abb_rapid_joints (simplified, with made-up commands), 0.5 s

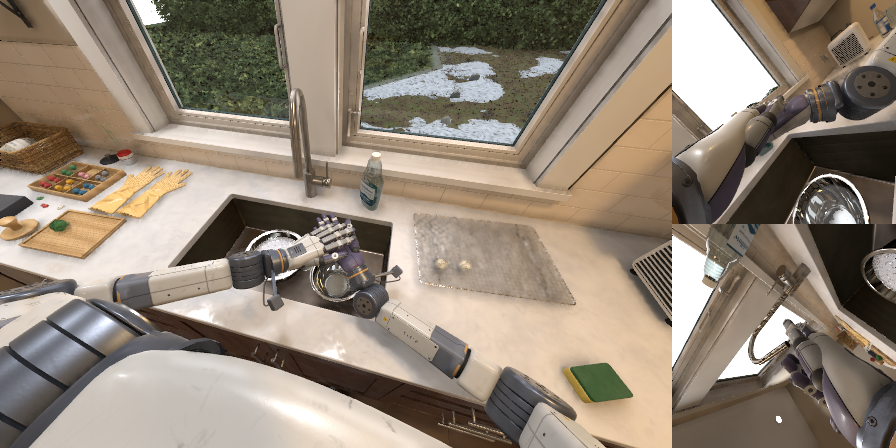R joints 34 9 -79 83 -113 -38 -35, 498 168 1127, 30 36 88, 56 68 -47, 29, tips 56 104 74, 27 143 97, 4 153 102, -17 144 99, -40 123 85. L joints -8 64 -29 127 -5 -9 53, 434 174 1013, 46 -38 -80, -62 51 -60, 29, tips 55 -104 74, 26 -143 98, 5 -153 102, -19 -148 94, -40 -123 85. Torso joints 838. Base. Head 22 48. Camera 121 29 1548, 62 25 -74, 38 -93 0
T_ROB_R: MoveAbsJ [33.7,9.3,-78.8,83.2,-113.1,-37.9,-35.3], v10, fine, tool0;
T_ROB_R: g_MoveTo 29.3;
T_ROB_R: Set_thumb [55.6,104.0,74.3];
T_ROB_R: Set_index [26.7,143.2,96.7];
T_ROB_R: Set_middle [4.2,153.4,102.0];
T_ROB_R: Set_ring [-17.1,143.9,99.1];
T_ROB_R: Set_little [-39.8,122.7,84.6];
T_ROB_L: MoveAbsJ [-8.5,64.4,-29.1,126.9,-5.0,-8.5,52.8], v10, fine, tool0;
T_ROB_L: g_MoveTo 28.9;
T_ROB_L: Set_thumb [55.0,-104.0,74.0];
T_ROB_L: Set_index [26.4,-142.5,98.4];
T_ROB_L: Set_middle [4.5,-153.2,101.9];
T_ROB_L: Set_ring [-19.0,-147.7,94.0];
T_ROB_L: Set_little [-39.7,-122.9,85.1];
Set_torso [838.3];
Set_base [0.0,0.0,0.0];
Set_head [22.1,48.1];

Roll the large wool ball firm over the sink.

T_ROB_R: MoveAbsJ [33.6,9.3,-78.6,83.6,-112.9,-37.6,-35.6], v10, fine, tool0;
T_ROB_R: g_MoveTo 28.9;
T_ROB_R: Set_thumb [55.6,104.2,74.5];
T_ROB_R: Set_index [26.6,143.3,96.6];
T_ROB_R: Set_middle [4.3,153.4,102.1];
T_ROB_R: Set_ring [-18.2,145.2,96.8];
T_ROB_R: Set_little [-39.9,123.0,84.3];
T_ROB_L: MoveAbsJ [-4.4,68.7,-30.0,120.9,0.1,-2.1,53.2], v100, fine, tool0;
T_ROB_L: g_MoveTo 27.9;
T_ROB_L: Set_thumb [55.0,-103.9,74.1];
T_ROB_L: Set_index [26.5,-143.6,96.3];
T_ROB_L: Set_middle [4.1,-152.3,103.0];
T_ROB_L: Set_ring [-17.1,-143.6,99.2];
T_ROB_L: Set_little [-39.8,-122.9,85.1];
Set_base [-0.1,0.2,0.0];
